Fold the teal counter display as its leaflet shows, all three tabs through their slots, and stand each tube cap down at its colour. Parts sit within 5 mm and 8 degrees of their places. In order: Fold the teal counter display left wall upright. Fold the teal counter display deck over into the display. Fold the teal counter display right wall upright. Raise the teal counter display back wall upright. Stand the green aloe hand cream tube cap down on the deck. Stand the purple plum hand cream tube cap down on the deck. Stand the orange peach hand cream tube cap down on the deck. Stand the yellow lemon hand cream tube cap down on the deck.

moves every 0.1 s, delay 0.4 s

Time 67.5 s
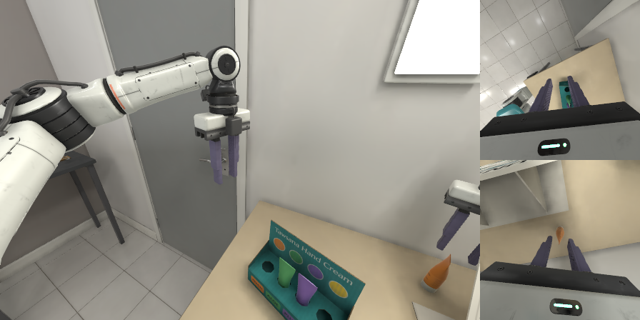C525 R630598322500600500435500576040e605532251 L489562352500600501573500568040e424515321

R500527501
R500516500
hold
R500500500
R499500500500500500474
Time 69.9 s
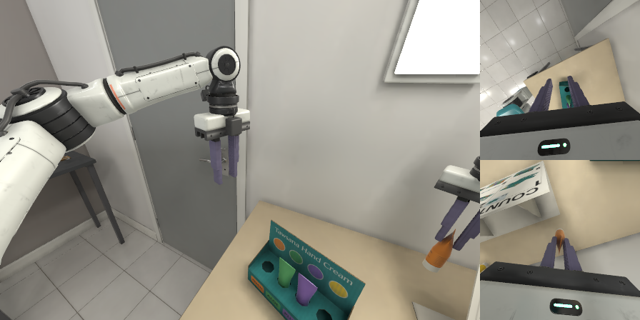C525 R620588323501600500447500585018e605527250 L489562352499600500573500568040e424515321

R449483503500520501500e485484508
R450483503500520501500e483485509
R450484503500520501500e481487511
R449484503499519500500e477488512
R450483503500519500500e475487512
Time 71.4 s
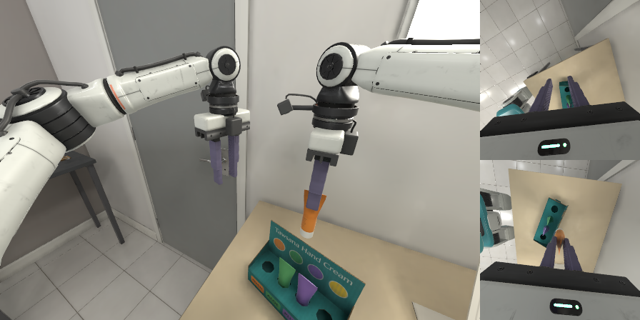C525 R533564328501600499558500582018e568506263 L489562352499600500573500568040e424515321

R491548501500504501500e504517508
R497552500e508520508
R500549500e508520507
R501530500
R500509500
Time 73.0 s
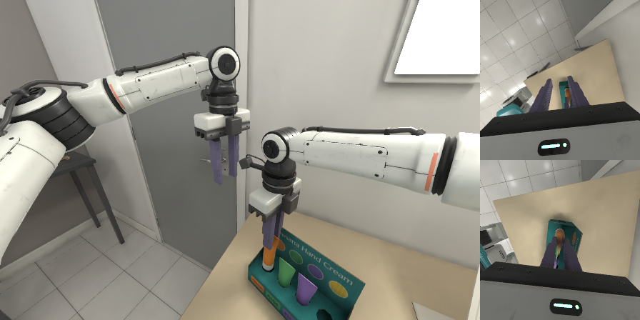C525 R518597329500600500573500568018e563519270 L489562352500600501573500568040e424515321

R500518500
R500535500e499515505
R500530500
R500513500500500500514
R500504499
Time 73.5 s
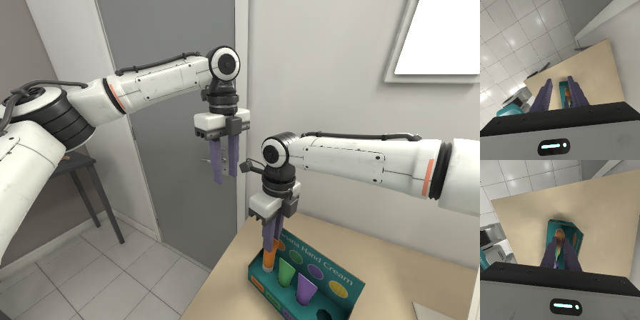C525 R518602330500600500573500568018e564522271 L489562352500600501573500568040e424515321

L500500500
hold
hold
hold
R500497500500500500503
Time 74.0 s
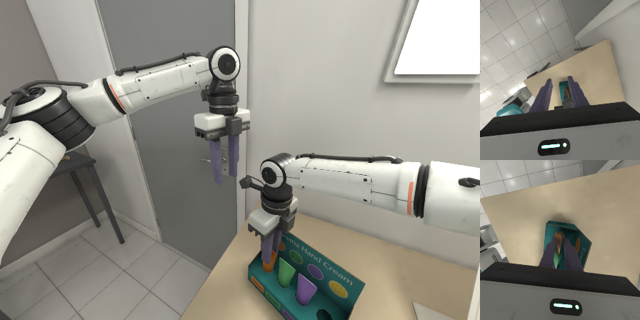C525 R518610329500600500573500568032e564525272 L489562352500600501573500568040e424515321

R500482500
R500466500500500500503
R500459500e498480494
R500459500e496479494
R500460500
R500462500
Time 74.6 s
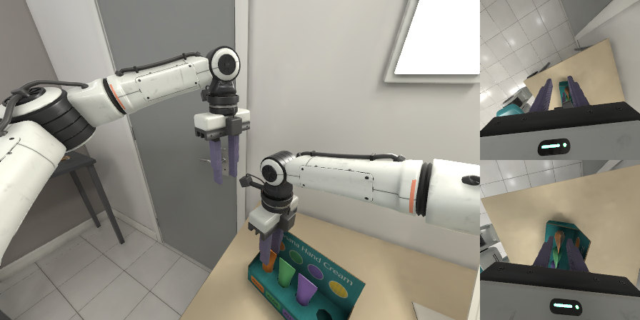C525 R518605329500600500573500568038e564522271 L489562352500600500573500568040e424515321

R500477500
R499493500500500500503
hold
hold
hold
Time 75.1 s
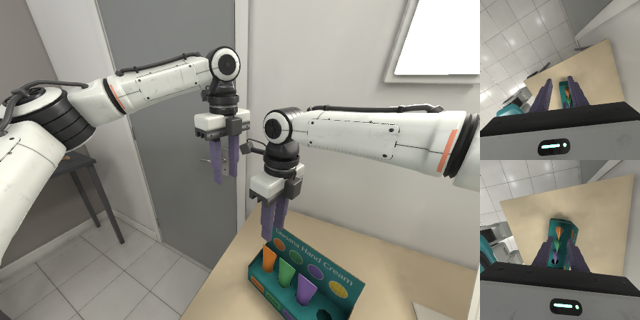C525 R518583330500600500573500568037e562513269 L489562352500600501573500568040e424515321

hold
hold
hold
B500500502
B499500506
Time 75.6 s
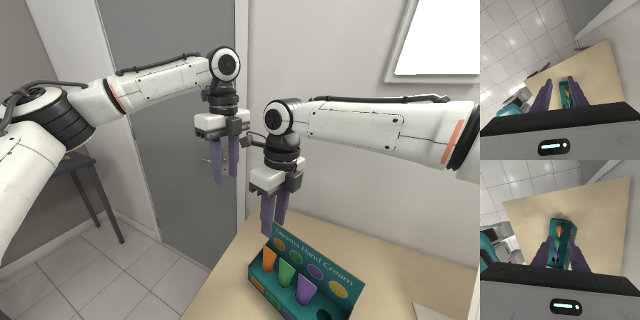C525 R518583329500600500573500568040e562513269 L489562352500600501573500568040e424515321

B498500512
B497500519
B497500526
L499500500 B496500532
B495500538
B494500544
R499499500500499500500 B493500549
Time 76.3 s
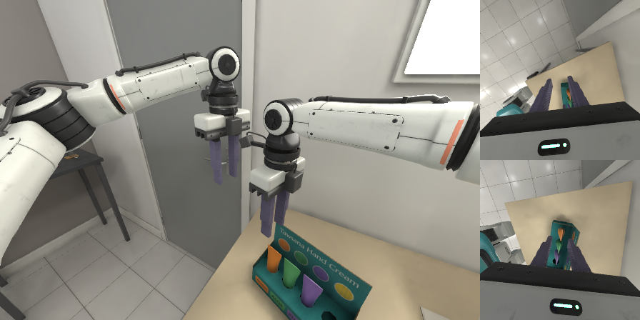C525 R518583329500600500573500568040e561513269 L489562352499600501573500568040e422515320

L499500500 B492499554
R499500500 B492499559
B492499564
B491500568
L499500500 B490500572
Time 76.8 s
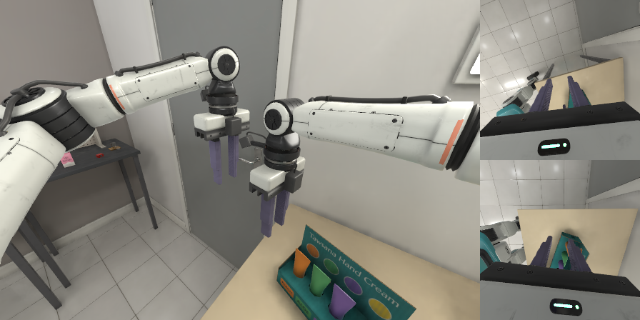C525 R518583329500600500573500568040e560514270 L489562352500600501573500568040e421515319

R499500500 B490499575
B490499577
B489499579
B489499581
B489499583
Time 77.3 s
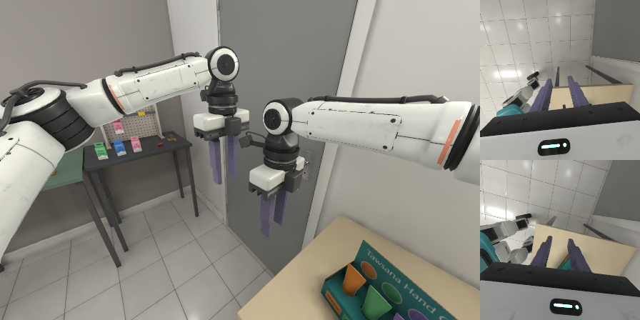C525 R518583329500600500573500569040e562514269 L488562352500600500573500568040e423516321

B489499584
B489499584
B489500583
B489500582
B489499581
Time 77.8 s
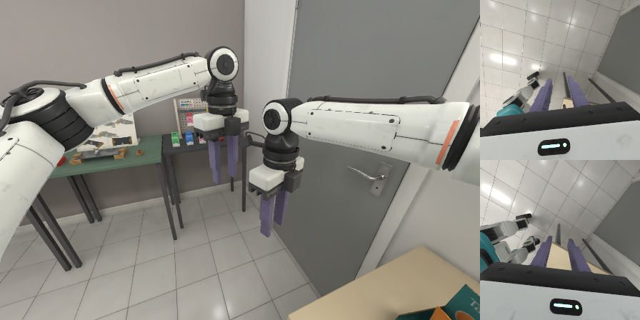C525 R518583330500600500573500569040e559514270 L488562352500600501573500568040e420516318

B489499579
B489499577
B490499574
B491499570
B491500566
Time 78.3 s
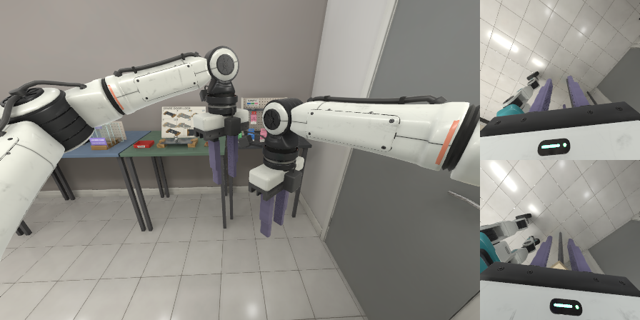C525 R518583330500600500573500569040e560514270 L488562352500600500573500568040e420516318

B491500562
B492500558
B493499553
R501500500 L501500500 B494499547
B495500542
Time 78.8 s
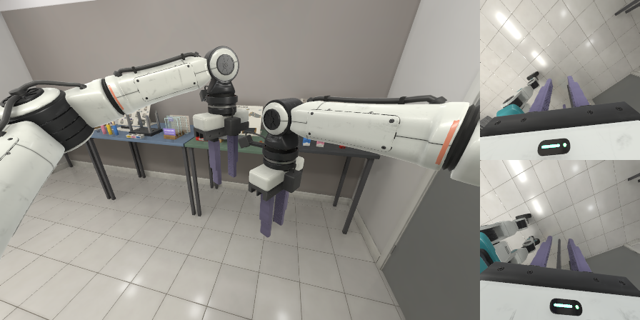C525 R518583330500600500573500568040e560514270 L488562352500600501573500568040e420516319

R501500500 L501500500 B495500536
B496500530
B497500523
R501500500 B498500517
R501500500 L502500500 B498500511
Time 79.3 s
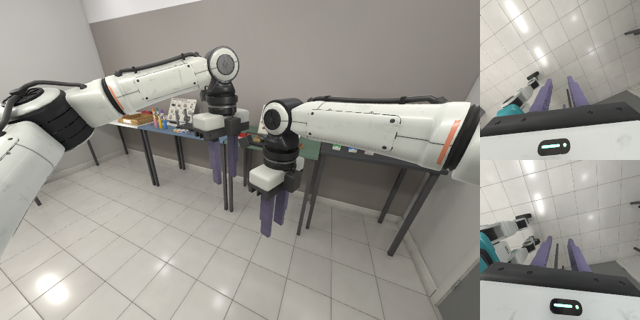C525 R518583330500600500573500569040e562514269 L488562352500600501573500568040e423516321

R501500500
B496500498
B488500492
B478500488
B469501483
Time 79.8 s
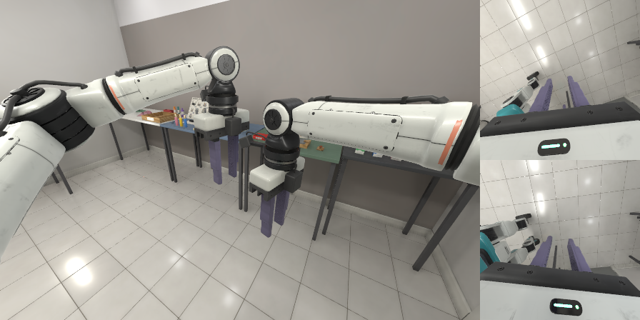C525 R518583329500600500573500569040e562514269 L489562352500600501573500568040e424515321

B462501479
L500500500500501500500 B455501475
R501500499500501500500 B448501471
B443502468
B439502466
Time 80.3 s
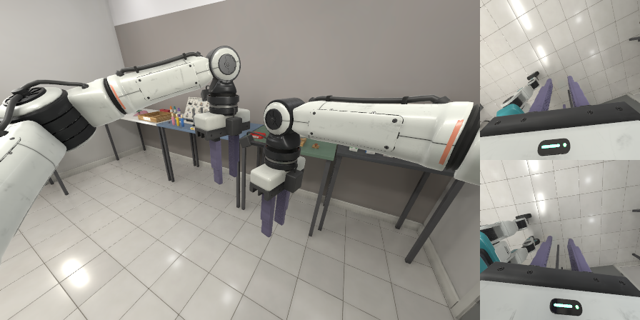C525 R518583329500600500573500568040e562514266 L489562352499600500573500568040e424515319

B435502464
L500500500 B432502462
B431503461
B432503461
B433502462
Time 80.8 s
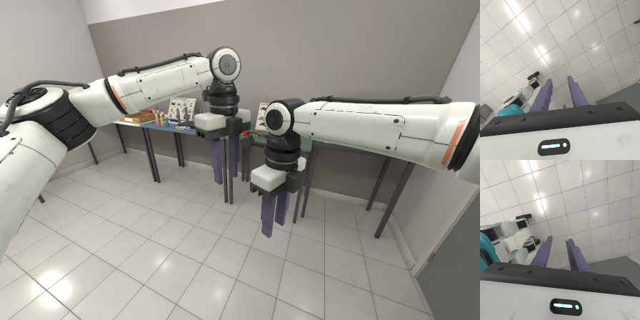C525 R518583329500600500573500568040e562514264 L489562352499600500574500568040e424516319

R500500501 B435502463
B439502465
B443502468
B448501471
B455501474
